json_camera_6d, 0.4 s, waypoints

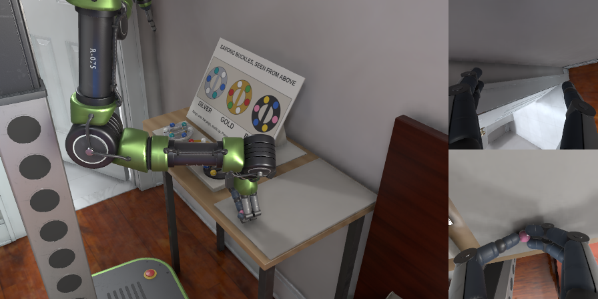R 46 166 1115, 0 84 54, 41 49 -77, 9, tips 0 -14 129, 12 12 131, -12 12 131. L -299 -568 1791, 9 15 98, 16 97 -16, 126, tips 0 75 145, 12 -74 147, -12 -74 147. Base. Camera 749, -1 -84 -54
{"right": {"position": [0.046, 0.166, 1.115], "rotation": [0.910, -0.226, 0.346, 0.414, 0.489, -0.768], "gripper": 0.009, "thumb": [0.000, -0.014, 0.129], "index": [0.012, 0.012, 0.131], "middle": [-0.012, 0.012, 0.131]}, "left": {"position": [-0.299, -0.568, 1.791], "rotation": [0.983, -0.174, -0.063, 0.162, 0.973, -0.164], "gripper": 0.126, "thumb": [0.000, 0.075, 0.145], "index": [0.012, -0.074, 0.147], "middle": [-0.012, -0.074, 0.147]}, "base": [0.000, 0.000, 0.000]}

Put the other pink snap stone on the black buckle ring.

{"right": {"position": [0.045, 0.149, 1.108], "rotation": [0.907, -0.231, 0.352, 0.421, 0.489, -0.764], "gripper": 0.006, "thumb": [0.000, -0.012, 0.129], "index": [0.012, 0.011, 0.130], "middle": [-0.012, 0.010, 0.131]}, "left": {"position": [-0.299, -0.568, 1.791], "rotation": [0.983, -0.174, -0.063, 0.162, 0.973, -0.163], "gripper": 0.126, "thumb": [0.000, 0.075, 0.145], "index": [0.012, -0.074, 0.147], "middle": [-0.012, -0.074, 0.147]}, "base": [0.000, 0.000, 0.000]}
